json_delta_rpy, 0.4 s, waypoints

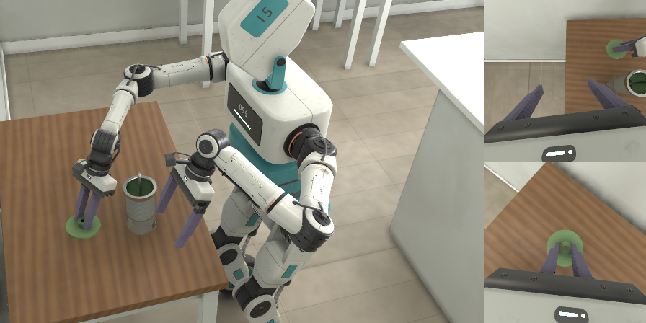R 635 -25 912, 35 14 -93, 36 -93 0, 29. L 479 241 1090, 41 0 -91, 0 -100 0, 116. Base. Camera 892 1199 2244, -40 -63 -66, -88 47 8

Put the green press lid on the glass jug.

{"right": {"position": {"x": -66.3, "y": 0.6, "z": 129.6}, "rotation": {"roll": -0.1, "pitch": -0.2, "yaw": 3.8}, "grip": 0.00}, "left": {"position": {"x": -0.2, "y": 0.0, "z": 0.1}}}
